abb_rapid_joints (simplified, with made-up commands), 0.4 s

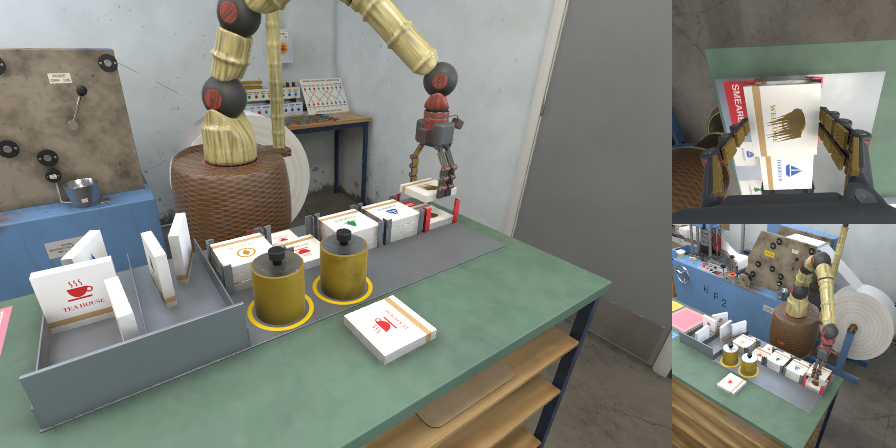R joints -42 19 34 80 0 47 132, 487 410 105, 0 0 -100, 100 0 0, 103. Torso joints 249. Base. Camera 1180 -328 456, -76 48 -43, 53 85 1
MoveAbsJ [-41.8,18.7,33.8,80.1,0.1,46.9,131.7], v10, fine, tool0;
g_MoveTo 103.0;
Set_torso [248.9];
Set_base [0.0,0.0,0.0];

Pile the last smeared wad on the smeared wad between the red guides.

MoveAbsJ [-42.0,20.9,34.4,79.1,-0.4,45.5,132.2], v60, fine, tool0;
g_MoveTo 94.4;
Set_base [0.1,0.0,0.0];
